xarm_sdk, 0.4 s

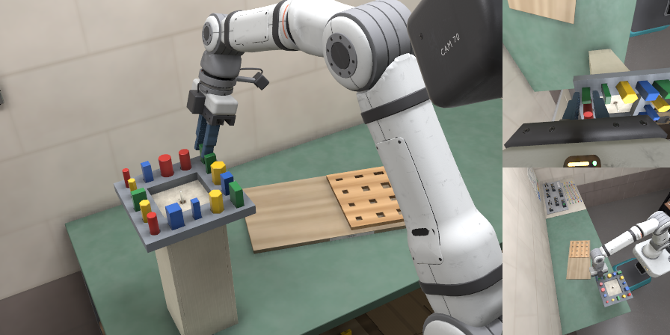R 653 79 1133, 4 31 -95, -99 11 0, 24. Camera -229 483 1738, 72 -41 -56, -54 -84 -7
arm.set_servo_cartesian([653.1, 78.5, 1133.1, -179.8, 17.9, -96.4])
arm.set_gripper_position(185)

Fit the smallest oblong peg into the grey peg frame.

arm.set_servo_cartesian([644.3, 78.0, 1177.0, -179.2, 18.6, -98.4])
